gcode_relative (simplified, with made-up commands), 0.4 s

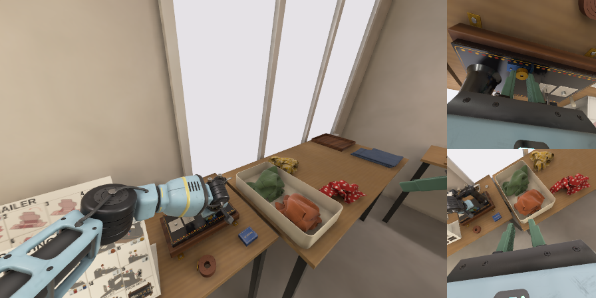R 375 -409 1249, 66 17 -73, 24 -97 -1, 30. L 584 73 889, 31 21 -93, -56 83 0, 23. Base. Camera 116 1 1463, 89 2 -45, 2 -100 0

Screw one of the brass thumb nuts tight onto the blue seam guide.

T2 G91 G1 X0.5 Y-1.0 Z0.9 A0.2 B0.0 C-39.8 S38.3
